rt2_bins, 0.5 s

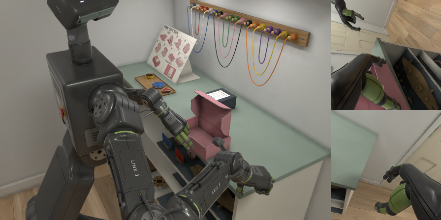R 392 -399 925, 14 15 -98, 97 -20 10, 62, tips 15 8 124, 24 85 126, 7 85 126, -10 41 66, -21 39 60. L 371 -12 879, 51 1 -86, -2 100 0, 96, tips 16 12 123, 24 -106 124, 6 -106 125, -10 -40 66, -21 -39 60. Base. Camera -153 -862 1614, 40 76 -51, 88 -48 -2

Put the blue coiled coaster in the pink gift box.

0 128 128 128 128 128 128 90 128 128 128 128 128 128 128 128 128 128 128 128 128 128 128 169 131 113 128 128 128 1 128 128 128 128 128 128 128 128 128 128 128 128 128 128 128 128 128 128
